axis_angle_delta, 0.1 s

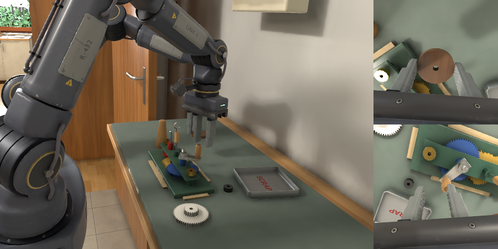R 478 -74 1023, 0 0 -100, -33 95 0, 33. L 551 88 981, -1 0 -100, 75 -66 -1, 55. Base. Camera 106 -772 1330, 40 86 -32, 91 -40 5

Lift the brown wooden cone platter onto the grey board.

right position: -1.7 2.0 -0.2; rotation: 0.00 0.00 -1.00 22.0
left position: 3.8 0.3 -2.7; rotation: -0.03 -0.03 -1.00 12.5; gripper: 4.9
